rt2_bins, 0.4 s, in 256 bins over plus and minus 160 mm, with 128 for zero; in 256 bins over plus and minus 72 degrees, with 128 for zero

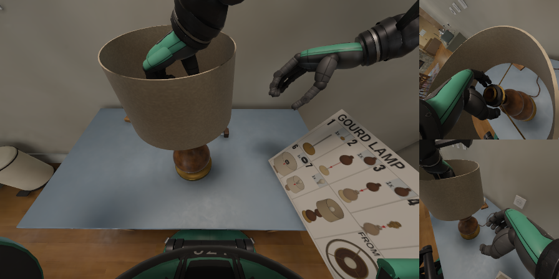R 418 -177 347, -34 47 -82, 82 57 -1, 47, tips 15 16 124, 21 78 125, 4 78 125, -13 78 122, -27 80 110. L 418 69 354, 0 -1 -100, -37 -93 1, 64, tips 15 -7 125, 23 -87 125, 6 -86 125, -10 -40 66, -21 -39 59. Base. Head 0 45. Camera 142 0 550, 60 0 -80, 0 -100 0

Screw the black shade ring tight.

0 128 128 128 128 128 128 129 128 128 128 128 128 128 128 128 128 128 128 128 128 128 128 127 127 128 128 128 201 84 128 128 128 128 128 128 128 128 128 128 128 128 128 128 128 128 128 128 128 128
